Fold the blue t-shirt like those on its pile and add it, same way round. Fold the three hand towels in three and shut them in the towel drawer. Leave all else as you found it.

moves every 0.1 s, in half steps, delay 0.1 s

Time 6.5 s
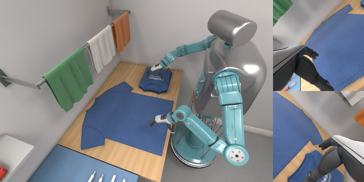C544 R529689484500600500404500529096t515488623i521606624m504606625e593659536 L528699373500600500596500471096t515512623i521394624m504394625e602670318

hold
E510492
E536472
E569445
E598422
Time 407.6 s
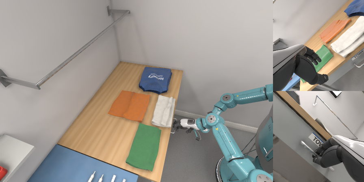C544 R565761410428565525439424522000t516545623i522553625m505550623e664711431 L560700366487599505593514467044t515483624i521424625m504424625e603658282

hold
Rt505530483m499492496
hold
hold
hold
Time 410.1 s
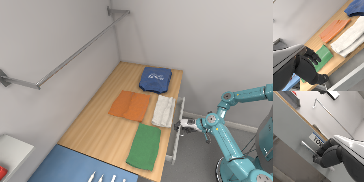C544 R584761404428565525439424522000t516545623i522551625m505549623e671713438 L560700366487599505593514467044t515483624i521424625m504424625e603658282

R536496488
R534496489
R533496489
R529496491e505500506
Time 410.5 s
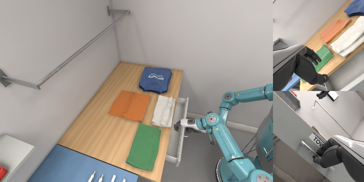C544 R590761401428565525439424522000t516544623i522551625m505549623e674715439 L560700366487599505593514467044t515483624i521424625m504424625e603658282

R527496492
R523496494
R522496494
hold
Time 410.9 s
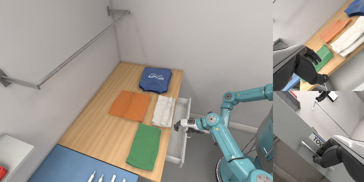C544 R595761400428565525439424522000t516544623i522551625m505549623e675715440 L560700366487599505593514467044t515483624i521424625m504424625e603658282

R506496499
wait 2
R506496499
R512496497
R516496497499500498500t506530483
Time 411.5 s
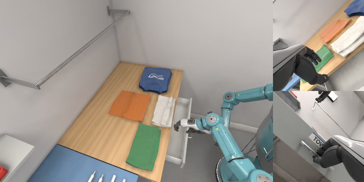C544 R596761399428565525439424522000t516545623i522551625m505549623e675716440 L560700366487599505593514467044t515483624i521424625m504424625e603658282

R516496497
R516496497501500497500
R518496496501500497500
R522496494499500498500
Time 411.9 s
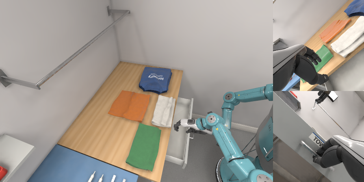C544 R599761398429566525438425522000t516544623i522551625m505549623e677717441 L560700366487599505593514467044t515483624i521424625m504424625e603658282

R523496494498500496500
R523496494e503496507
R523496494499500498500
R523496494498500496500
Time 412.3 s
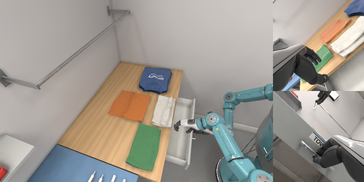C544 R604761396430567524437426522000t516544623i522551625m505549623e678717441 L560700366487599505593514467044t515483624i521424625m504424625e603658282

R525496493
R526496495500500496500t505529484i497473485m500492495
R526496495
R528496494498500496500
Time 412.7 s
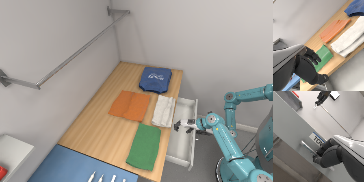C544 R609761395432569524434428523000t516544623i521551625m506548623e680718442 L560700366487599505593514467044t515483624i521424625m504424625e603658282

R528496494498500496500m499494496
R528496494500500496500
R528496494500500496500e503500503
R528496494498500496500e502500504
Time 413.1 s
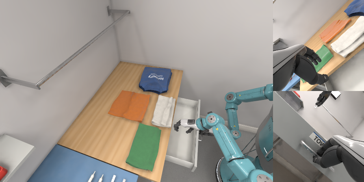C544 R613761393434571523433430523000t516544623i521551625m505548623e682719442 L560700366487599505593514467044t515483624i521424625m504424625e603658282

R526496495
R526496495498500496500
R526496495
R526496495500500496500
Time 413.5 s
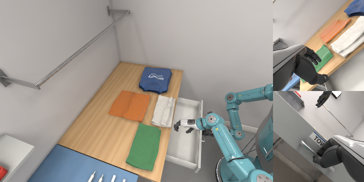C544 R619761391436573522431432524000t516544623i521551625m505548623e683720442 L560700366487599505593514467044t515483624i521424625m504424625e603658282

R526496495
R524496495499500498500
R522496496498500496500
R522496496
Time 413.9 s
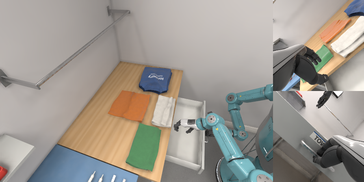C544 R624761389437575521429434524000t516544623i521551625m505548623e685721442 L560700366487599505593514467044t515483624i521424625m504424625e603658282

R521496497
R519496498499500498500e518508501
R517496499t504529485m500493496e522510501
R517496499499500498500e522510501
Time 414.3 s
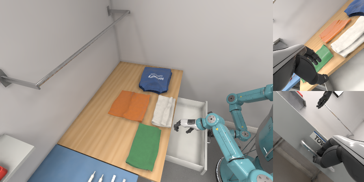C544 R627761388438576521428435525000t516544623i521551625m505548623e688723442 L560700366487599505593514467044t515483624i521424625m504424625e603658282

R515496500e520508500
Re512504501
hold
hold
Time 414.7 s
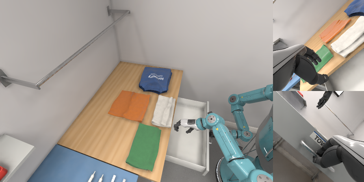C544 R629761387439576521428435525000t516543623i521551625m506548622e690724441 L560700366487599505593514467044t515483624i521424625m504424625e603658282

hold
R505498502499502498500
R507498501
R511498499499500498500
R513498499
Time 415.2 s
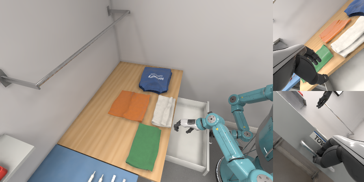C544 R630761387440577521428436526000t516543623i521551625m506548622e691724441 L560700366487599505593514467044t515483624i521424625m504424625e603658282

R513498499500500496500
R513498499e516506501
R513498499e522508501
R514498498499500498500e521508502
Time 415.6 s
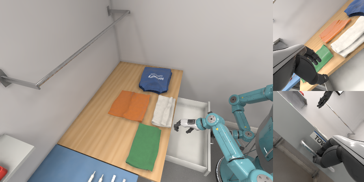C544 R632761386441578521426438526000t516543623i521551625m506548622e693725441 L560700366487599505593514467044t515483624i521424625m504424625e603658282

R514498498498500496500e514506502
R514498498
R514498498498500496500
R514498498
